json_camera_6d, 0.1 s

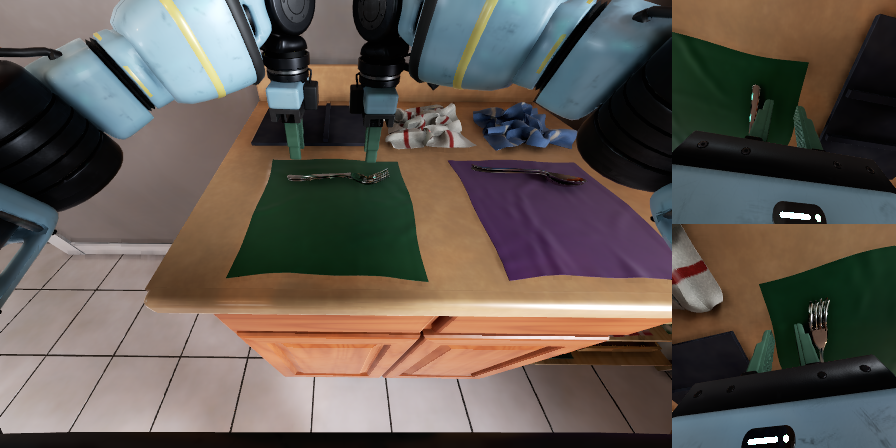R 69 -146 447, 0 66 75, -2 75 -66, 29. L -76 -151 441, -2 66 75, 5 -75 66, 30. Base. Head 0 49. Camera 1175, 0 -66 -75
{"right": {"position": [0.069, -0.146, 0.447], "rotation": [1.000, 0.015, -0.018, -0.023, 0.751, -0.660], "gripper": 0.029}, "left": {"position": [-0.076, -0.151, 0.441], "rotation": [-0.999, -0.049, 0.018, 0.049, -0.748, 0.662], "gripper": 0.030}, "base": [0.000, 0.000, 0.000], "head": [0.001, 0.848]}

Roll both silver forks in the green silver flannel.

{"right": {"position": [0.069, -0.147, 0.446], "rotation": [1.000, 0.016, -0.019, -0.024, 0.750, -0.661], "gripper": 0.029}, "left": {"position": [-0.075, -0.151, 0.442], "rotation": [-0.999, -0.049, 0.018, 0.049, -0.748, 0.662], "gripper": 0.030}, "base": [0.000, 0.000, 0.000], "head": [0.003, 0.848]}
